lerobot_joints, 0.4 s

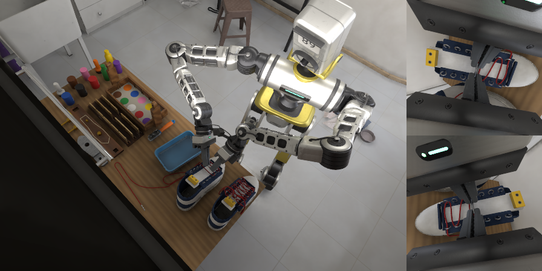R joints 65 76 -80 130 53 -38 -22, 442 -189 916, 61 45 -65, 78 -18 60, 3. L joints 105 -6 -112 94 62 -59 9, 448 -150 920, 56 -26 -79, -77 18 -61, 3. Torso joints 371. Base. Camera 823 -51 1859, -45 -19 -87, -48 88 5
{"right_j1.pos": 65.2, "right_j2.pos": 75.6, "right_j3.pos": -79.6, "right_j4.pos": 130.5, "right_j5.pos": 53.4, "right_j6.pos": -38.0, "right_j7.pos": -22.0, "right_grip.pos": 3, "left_j1.pos": 105.5, "left_j2.pos": -6.5, "left_j3.pos": -111.8, "left_j4.pos": 94.5, "left_j5.pos": 62.4, "left_j6.pos": -58.9, "left_j7.pos": 9.3, "left_grip.pos": 3, "t1.pos": 371.3, "forward.pos": 0.0, "left.pos": 0.0, "turn_left.pos": 0.0}

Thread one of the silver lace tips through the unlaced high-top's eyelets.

{"right_j1.pos": 65.2, "right_j2.pos": 75.6, "right_j3.pos": -79.5, "right_j4.pos": 130.4, "right_j5.pos": 53.4, "right_j6.pos": -38.0, "right_j7.pos": -22.0, "right_grip.pos": 0, "left_j1.pos": 105.4, "left_j2.pos": -6.2, "left_j3.pos": -111.8, "left_j4.pos": 94.8, "left_j5.pos": 61.7, "left_j6.pos": -58.7, "left_j7.pos": 9.9, "left_grip.pos": 26, "t1.pos": 371.3, "forward.pos": 0.0, "left.pos": 0.0, "turn_left.pos": 0.0}
